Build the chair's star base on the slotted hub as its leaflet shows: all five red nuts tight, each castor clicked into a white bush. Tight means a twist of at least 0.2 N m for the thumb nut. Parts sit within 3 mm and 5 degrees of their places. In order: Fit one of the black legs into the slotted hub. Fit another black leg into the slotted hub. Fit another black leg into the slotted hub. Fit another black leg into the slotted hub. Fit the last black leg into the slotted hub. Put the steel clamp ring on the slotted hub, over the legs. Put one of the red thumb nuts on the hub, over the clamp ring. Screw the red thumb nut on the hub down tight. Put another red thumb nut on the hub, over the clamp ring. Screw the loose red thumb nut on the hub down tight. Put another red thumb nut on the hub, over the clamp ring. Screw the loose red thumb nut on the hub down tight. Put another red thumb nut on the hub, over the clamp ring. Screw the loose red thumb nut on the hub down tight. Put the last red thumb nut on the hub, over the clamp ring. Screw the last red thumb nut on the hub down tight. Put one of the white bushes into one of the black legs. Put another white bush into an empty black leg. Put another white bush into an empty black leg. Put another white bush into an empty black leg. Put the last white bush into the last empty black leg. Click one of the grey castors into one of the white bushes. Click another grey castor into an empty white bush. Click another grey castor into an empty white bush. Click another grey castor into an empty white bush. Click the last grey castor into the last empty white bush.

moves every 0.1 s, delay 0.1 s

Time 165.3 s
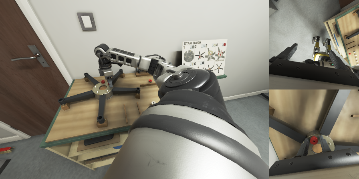C541 R464598366500600500541500409036e533556348 L419497209500600500550500587110e439476149 E440542

R500490500
R503483501500498500500
R519483507500488500500
R537487514500477500500
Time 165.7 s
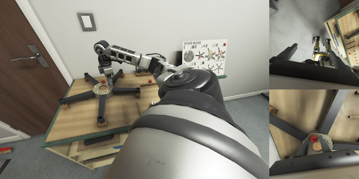C541 R467592367500600500548500412036e535553349 L419497209500600500550500587110e439476149 E440542

R550493518499468500500
R555498520499461500503
R556500521500456500500
R556501521500452500500
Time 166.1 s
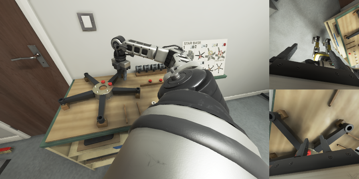C541 R490590376500600500588500452039e556541346 L419497209500600500550500587110e439476149 E440542

R557503521500451500500
R556507521500452500500
R554514520500455500500
R552521519500459500500
